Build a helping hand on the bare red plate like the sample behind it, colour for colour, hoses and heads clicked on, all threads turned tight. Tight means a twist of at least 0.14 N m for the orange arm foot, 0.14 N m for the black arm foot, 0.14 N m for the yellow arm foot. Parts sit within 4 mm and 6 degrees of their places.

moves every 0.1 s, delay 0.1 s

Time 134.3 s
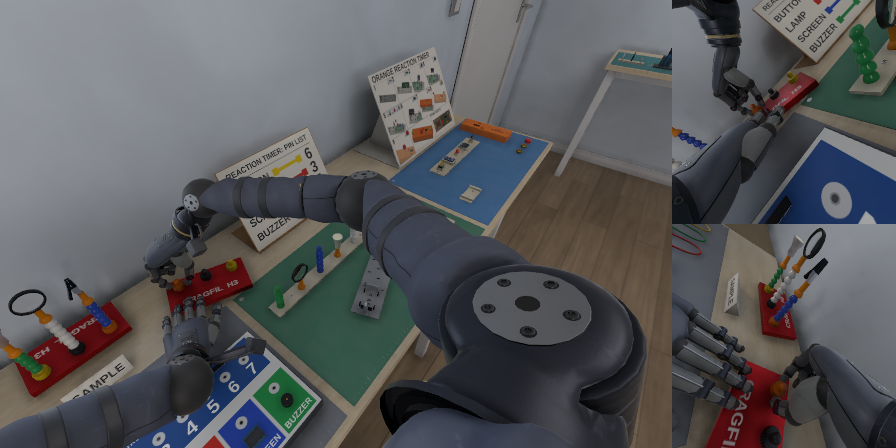C542 R415643363500600501405500469012t515527624i515566626m507544574r490540566l478539559e512580354 L438656332490598519544522413031t556396574i527356596m504345600r483355597l460377585e405579247 E450542

R491503493
R505502474i500501500 Lr500506507
R517502480e525496509
R520502497t511506500e523496507
R508502523t504503500e505498502 Lr500505506
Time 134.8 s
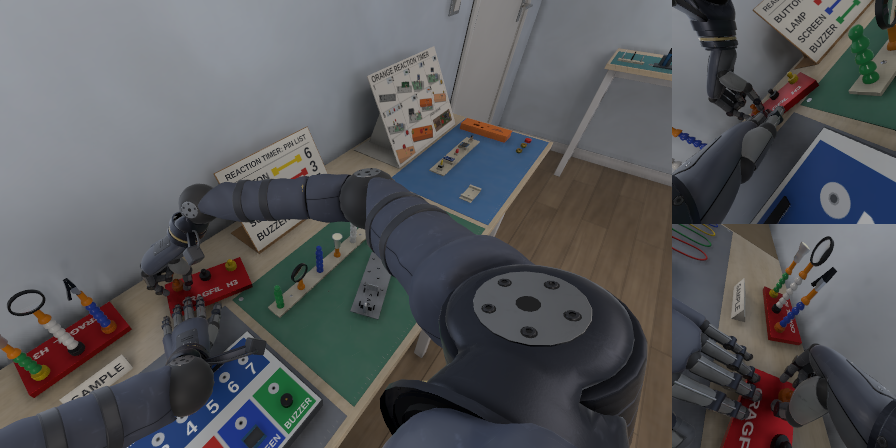C542 R417642358500600501405500469014t514526624i515567625m507544574r490540566l478539559e513580355 L438656331490597520545522413031t556396574i527356596m504345600r482355597l460377585e405578247 E450542

R492504535t500501500
R480504529i499497499 Li500502502
R477504508
R487503480
R504502469 Li500503503
